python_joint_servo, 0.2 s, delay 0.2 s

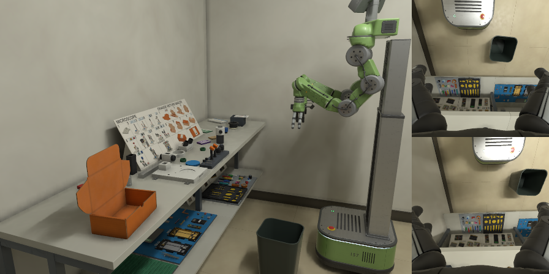R joints -6 -31 62 85 114 155 29, 401 -167 145, 0 0 -100, 0 100 0, 126, tips 18 -101 127, 18 100 130, -18 100 130, -18 -99 131. L joints -15 -28 55 91 105 165 30, 386 114 146, -1 0 -100, 0 100 0, 126, tips 19 97 130, 18 -97 132, -18 -96 132, -18 96 132. Torso joints 742. Base. Camera 148 2143 596, 38 -89 -25, -92 -39 -2
right.servo_j([-0.100, -0.543, 1.084, 1.478, 1.982, 2.713, 0.510])
right.gripper.move(0.126)
right.move_thumb(0.018, -0.101, 0.127)
right.move_index(0.018, 0.100, 0.130)
right.move_middle(-0.018, 0.100, 0.130)
right.move_ring(-0.018, -0.099, 0.131)
left.servo_j([-0.259, -0.486, 0.956, 1.592, 1.834, 2.880, 0.515])
left.gripper.move(0.126)
left.move_thumb(0.019, 0.097, 0.130)
left.move_index(0.018, -0.097, 0.132)
left.move_middle(-0.018, -0.096, 0.132)
left.move_ring(-0.018, 0.096, 0.132)
torso.move(0.742)
base.move(0.000, 0.000, 0.000)

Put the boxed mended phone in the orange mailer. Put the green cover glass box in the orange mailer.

right.servo_j([-0.104, -0.544, 1.085, 1.478, 1.979, 2.714, 0.512])
right.move_thumb(0.018, -0.100, 0.128)
right.move_index(0.018, 0.102, 0.128)
right.move_middle(-0.018, 0.102, 0.128)
right.move_ring(-0.018, -0.101, 0.129)
left.servo_j([-0.255, -0.487, 0.955, 1.595, 1.837, 2.879, 0.513])
left.move_middle(-0.018, -0.097, 0.132)
left.move_ring(-0.018, 0.097, 0.132)
base.move(0.006, -0.072, -0.001)
